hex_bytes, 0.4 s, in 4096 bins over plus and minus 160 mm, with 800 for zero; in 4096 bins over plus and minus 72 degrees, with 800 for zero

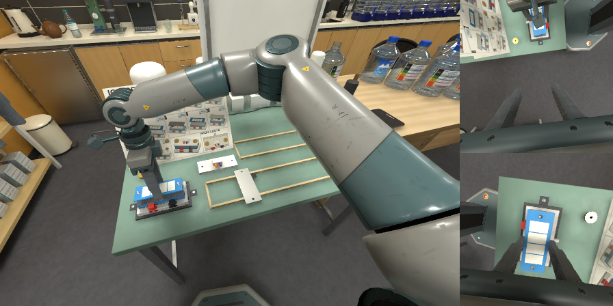R -221 460 307, 3 99 -12, -27 12 95, 55. L -451 220 280, 0 100 0, 28 0 -96, 66. Base. Camera 1335, 0 71 70, 100 0 0

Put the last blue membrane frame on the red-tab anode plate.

8037F28717A07FF7FBA7E8008008008008008007BE800800800
